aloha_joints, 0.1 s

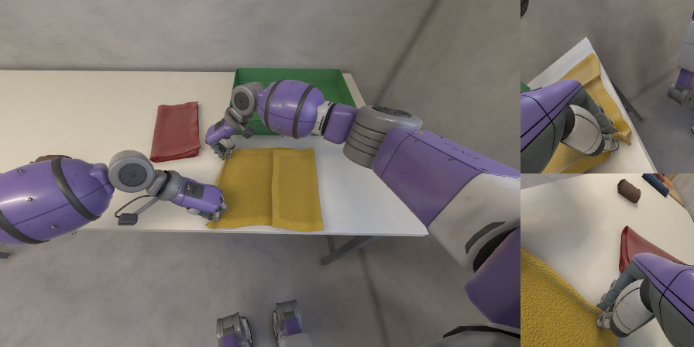R joints 92 18 -77 67 85 -56 -36, 567 21 16, -1 -5 -100, 23 97 -6, 1, tips 14 34 124, 21 50 126, 3 49 126, -13 47 122. L joints 86 51 -85 114 94 -52 -51, 363 70 17, 0 -4 -100, 22 97 -4, 0, tips 16 -38 125, 21 -53 126, 3 -50 125, -13 -47 121. Torso joints 417. Base. Head -12 56. Camera 160 -15 486, 55 -12 -83, -21 -98 0
[1.493, 0.897, -1.475, 1.995, 1.635, -0.904, -0.896, 0.00, 0.016, -0.038, 0.125, 0.021, -0.053, 0.126, 0.003, -0.050, 0.125, -0.013, -0.047, 0.121, 1.602, 0.322, -1.342, 1.174, 1.488, -0.978, -0.632, 0.01, 0.014, 0.034, 0.124, 0.021, 0.050, 0.126, 0.003, 0.049, 0.126, -0.013, 0.047, 0.122, 0.417, 0.000, 0.000, 0.000, -0.209, 0.976]

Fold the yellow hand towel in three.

[1.493, 0.898, -1.476, 2.000, 1.630, -0.906, -0.888, 0.00, 0.021, -0.082, 0.100, 0.018, -0.024, 0.111, 0.005, -0.039, 0.119, -0.013, -0.047, 0.121, 1.602, 0.323, -1.340, 1.171, 1.491, -0.981, -0.636, 0.00, 0.021, 0.076, 0.102, 0.018, 0.025, 0.112, 0.006, 0.035, 0.118, -0.013, 0.047, 0.122, 0.417, 0.000, 0.000, 0.000, -0.210, 0.976]
